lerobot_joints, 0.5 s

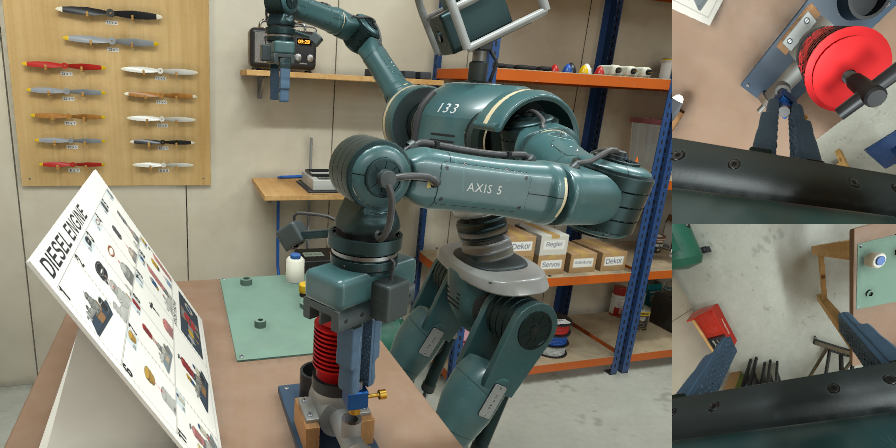R joints -18 136 41 99 135 -95 35, 387 -278 368, 0 0 -100, 0 100 0, 110. L joints 74 71 -66 71 82 -97 116, 460 548 119, -1 0 -100, -88 -48 0, 13. Torso joints 428. Base. Camera 630 991 403, -29 -92 -26, -96 29 5
{"right_j1.pos": -17.9, "right_j2.pos": 135.6, "right_j3.pos": 40.8, "right_j4.pos": 99.1, "right_j5.pos": 134.9, "right_j6.pos": -95.2, "right_j7.pos": 35.1, "right_grip.pos": 100, "left_j1.pos": 73.7, "left_j2.pos": 71.5, "left_j3.pos": -65.6, "left_j4.pos": 71.0, "left_j5.pos": 82.0, "left_j6.pos": -97.0, "left_j7.pos": 116.4, "left_grip.pos": 11, "t1.pos": 428.3, "forward.pos": 0.0, "left.pos": 0.0, "turn_left.pos": 0.0}

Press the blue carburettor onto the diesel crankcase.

{"right_j1.pos": -17.9, "right_j2.pos": 135.6, "right_j3.pos": 40.8, "right_j4.pos": 99.1, "right_j5.pos": 134.9, "right_j6.pos": -95.2, "right_j7.pos": 35.1, "right_grip.pos": 100, "left_j1.pos": 73.4, "left_j2.pos": 70.9, "left_j3.pos": -65.7, "left_j4.pos": 70.5, "left_j5.pos": 81.6, "left_j6.pos": -96.6, "left_j7.pos": 116.9, "left_grip.pos": 0, "t1.pos": 428.3, "forward.pos": 0.0, "left.pos": 0.0, "turn_left.pos": 0.0}
